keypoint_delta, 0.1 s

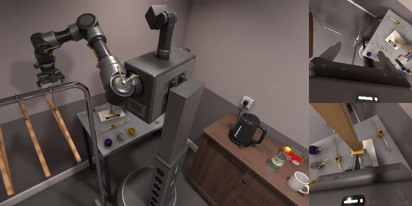R -257 907 1144, -63 71 -33, -46 0 89, 15. L -515 627 863, 0 100 0, 63 0 78, 110. Base. Camera 1038, 6 60 79, 99 -10 0

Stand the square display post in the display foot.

R500504500493501514507501486 L500500500 B500500500
